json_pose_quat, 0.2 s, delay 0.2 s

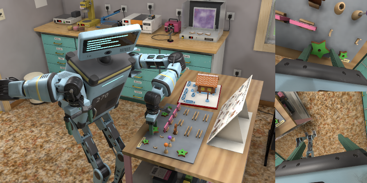R 328 -375 261, 0 0 -100, 0 -100 0, 110. L 427 38 40, 1 0 -100, 34 -94 0, 60. Base. Camera 1237 -962 1012, -59 64 -49, 75 66 -4
{"right": {"position": [0.328, -0.375, 0.261], "rotation": [0.000, -1.000, 0.000, 0.000], "gripper": 0.110}, "left": {"position": [0.427, 0.038, 0.040], "rotation": [0.002, 0.985, 0.175, 0.004], "gripper": 0.060}, "base": [0.000, 0.000, 0.000]}

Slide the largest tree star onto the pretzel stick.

{"left": {"position": [0.434, 0.104, 0.078], "rotation": [0.000, 0.980, 0.199, 0.003], "gripper": 0.050}}
